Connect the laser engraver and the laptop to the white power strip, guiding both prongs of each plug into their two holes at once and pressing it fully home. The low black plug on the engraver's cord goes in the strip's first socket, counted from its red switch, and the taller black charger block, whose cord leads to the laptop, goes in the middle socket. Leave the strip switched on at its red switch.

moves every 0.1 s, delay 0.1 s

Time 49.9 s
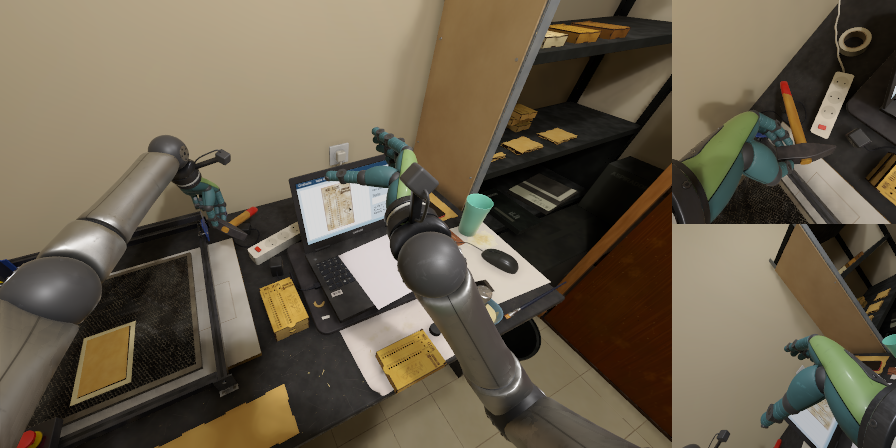C543 R505554351428509569566476571096t515488623i521606624m504606625r487607622l472604602e568626280 L416625388514593465511463408018t511471624i525438625m507437625r490457556l478458551e407574298

L501501499500498501500
L501504499500497501500t506464484m498520490
L500507499500497501500
L500509499500497501500
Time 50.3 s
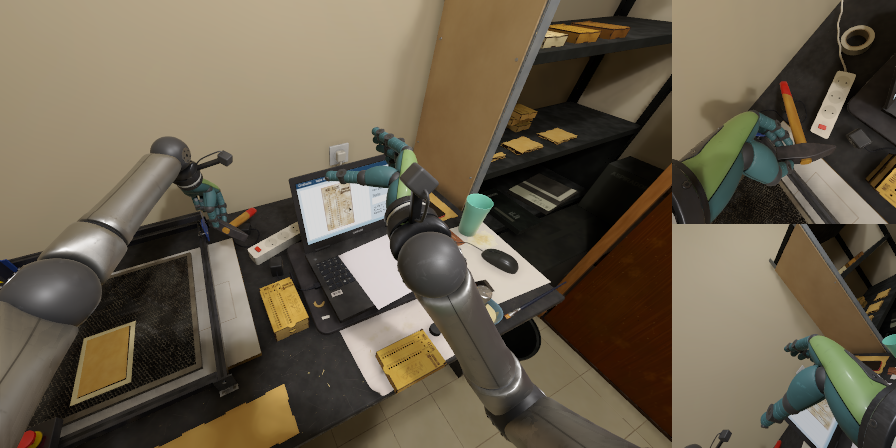C543 R505554351428509569566476571096t515488623i521606624m504606625r487607622l472604602e568626280 L417626387514593465514463408018t511471624i524438625m505437625r490457556l478458551e407575297

L500509499t507464484i497519492m502518491
L501508498
L501505495
L500501492
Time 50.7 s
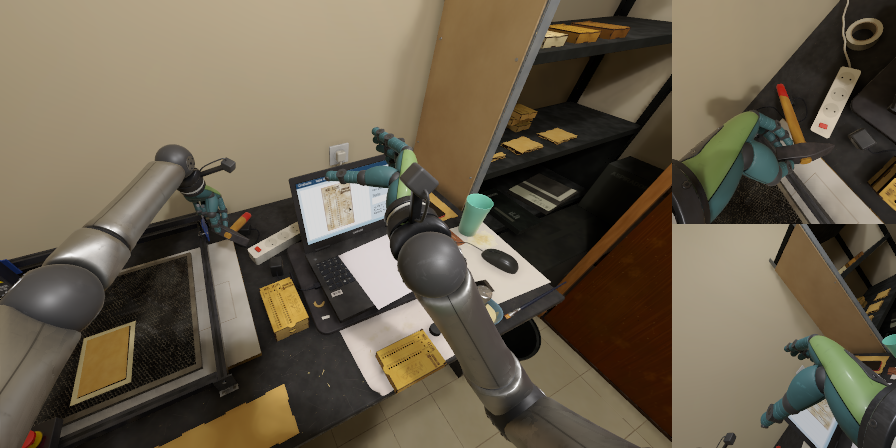C543 R505554351428509569566476571096t515488623i521606624m504606625r487607622l472604602e568626280 L417631387514593465516463408018t512471624i525438625m505437625r490457556l478458551e407577296

L500499490m500519490
L501498490
L501499489
L501499489e487503492
